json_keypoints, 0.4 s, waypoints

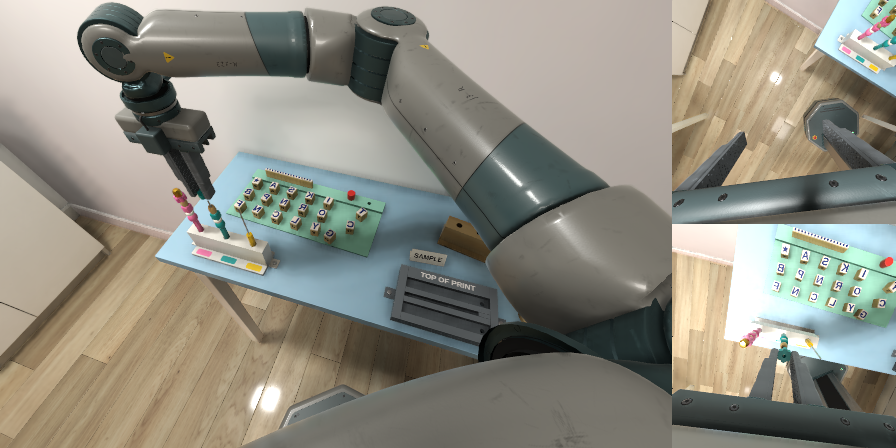R 581 92 239, 0 0 -100, -55 -84 0, 21. L 424 458 389, 0 0 -100, 0 -100 0, 128. Base. Camera 126 -22 642, 56 -21 -80, -35 -94 0
{"right": {"points": [581.6, 92.1, 359.2, 592.5, 109.2, 239.2, 570.0, 74.7, 239.3]}, "left": {"points": [424.2, 458.0, 509.2, 424.1, 383.9, 389.2, 423.9, 531.9, 389.1]}, "base": [0.0, 0.0, 0.000]}

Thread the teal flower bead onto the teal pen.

{"right": {"points": [581.0, 91.6, 339.4, 590.3, 106.3, 219.4, 571.0, 76.7, 219.5]}, "left": {"points": [423.9, 457.8, 509.2, 423.9, 383.8, 389.2, 423.8, 531.8, 389.2]}, "base": [0.0, -0.1, 0.000]}
